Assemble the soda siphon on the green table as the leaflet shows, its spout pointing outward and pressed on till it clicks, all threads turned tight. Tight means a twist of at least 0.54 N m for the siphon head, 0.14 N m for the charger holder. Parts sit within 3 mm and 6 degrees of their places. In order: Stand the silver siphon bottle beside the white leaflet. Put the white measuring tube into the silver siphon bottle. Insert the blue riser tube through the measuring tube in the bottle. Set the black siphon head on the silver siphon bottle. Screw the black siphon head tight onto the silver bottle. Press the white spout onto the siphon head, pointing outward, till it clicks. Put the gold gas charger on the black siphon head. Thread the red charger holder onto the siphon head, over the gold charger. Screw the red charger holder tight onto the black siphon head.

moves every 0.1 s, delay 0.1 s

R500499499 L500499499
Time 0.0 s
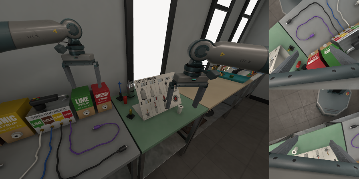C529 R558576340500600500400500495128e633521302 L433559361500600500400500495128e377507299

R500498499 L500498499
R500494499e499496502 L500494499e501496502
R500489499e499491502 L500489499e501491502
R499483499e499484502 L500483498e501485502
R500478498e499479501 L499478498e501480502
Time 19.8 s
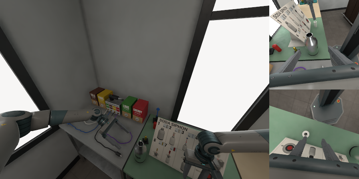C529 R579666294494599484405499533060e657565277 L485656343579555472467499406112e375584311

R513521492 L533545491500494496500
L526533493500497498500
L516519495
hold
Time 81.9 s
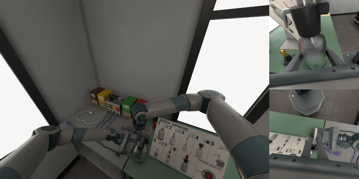C529 R505642330500600501410500544018e588565337 L512681336584550477474500403085e393603314

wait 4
R500499499500500500528
R500498499
R500497499
R501497499
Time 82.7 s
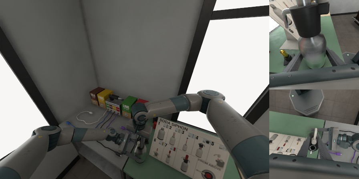C529 R505641330501600501410500544046e588565337 L512681336584550477474500403085e393603315

hold
hold
hold
R500493499
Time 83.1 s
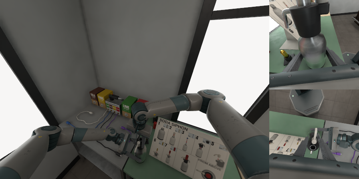C529 R505641330501600501410500544046e589565337 L512681336584550477474500403085e393603315

R500483499
R505476508500501500500
R512475522500502500500
R520487539499506500500
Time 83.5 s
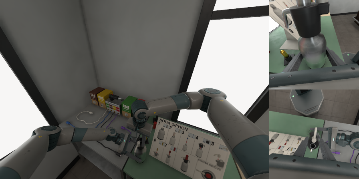C529 R506636331501600501410500544046e590561337 L513681336584550477474500403085e393603315

R527503553499511500500
R530520560500515500500
R530533560500517500500
R527544554501518501500
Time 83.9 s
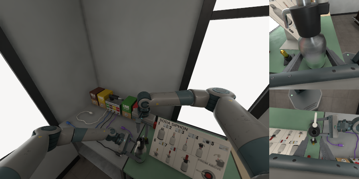C529 R514637349500600499417501555046e597564334 L512681336584550477474500403085e392603314

R524555546501519500500
R518563535501517500500e500535496
R513568524501514500500e495536497
R508562514501509500500
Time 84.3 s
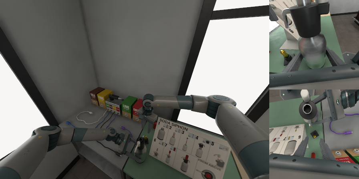C529 R521655364500600499430501571046e599574333 L512681336584550477474500403085e392603314

R503550506
R501533501
hold
hold
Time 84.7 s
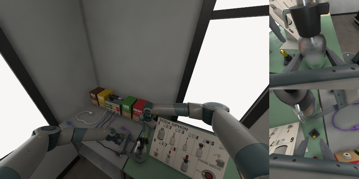C529 R523671366500600499434501575046e597581332 L512680336584550477474500403085e392603314

R500501499
hold
hold
R499510498
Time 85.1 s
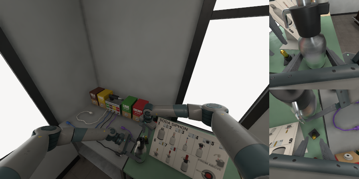C529 R523672367500600500434500575046e597582332 L512680336584550477474500403085e392603314

R498521496
R499529496
R500527498
R500519499
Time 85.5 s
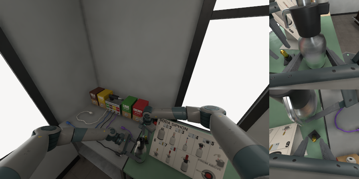C529 R522680366500600499434500575046e596586331 L512680336584550477474500403085e393603314

hold
hold
hold
hold
R500499499500500500466
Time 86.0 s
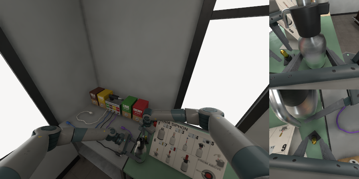C529 R522683366500600500434500575046e595588331 L512681336584550477474500403085e392603314

hold
hold
hold
R500494499
